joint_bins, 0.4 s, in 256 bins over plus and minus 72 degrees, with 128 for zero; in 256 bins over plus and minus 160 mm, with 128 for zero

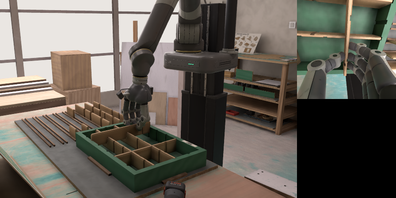R joints -37 44 -28 121 28 28 76, 495 65 93, 0 -10 -100, -19 -98 9, 3, tips 0 -15 175, 30 11 178, 0 11 177, -30 11 178. Torso joints 866. Base. Camera 1335 907 502, -71 -66 -25, -68 73 0

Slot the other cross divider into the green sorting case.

129 130 129 127 129 127 128 0 128 127 129 128 127 128 128 128 128 128 128 128 128 128 128 128
